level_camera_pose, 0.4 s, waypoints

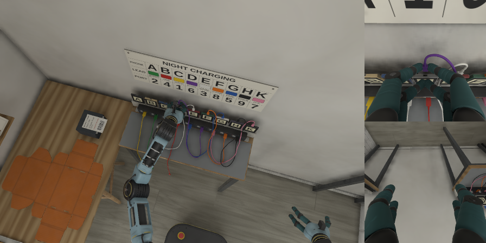R 509 1171 0, 16 82 55, -96 0 28, 112, tips 19 -66 131, 19 66 131, -19 66 131, -19 -66 131. L -23 1216 506, 22 62 76, 96 0 -28, 5, tips 18 11 129, 19 -11 130, -19 -5 130, -19 5 130. Base. Camera 2227, 0 94 33, 100 0 0
R627793250516582555404500528112t500500500i500500500m500500500r500500500 L494804376522562576596500472005t500500500i500500500m500500500r500500500 B500500500

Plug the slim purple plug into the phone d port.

L494807375518561577597503475000t500479489i500533477m500530477r500470477
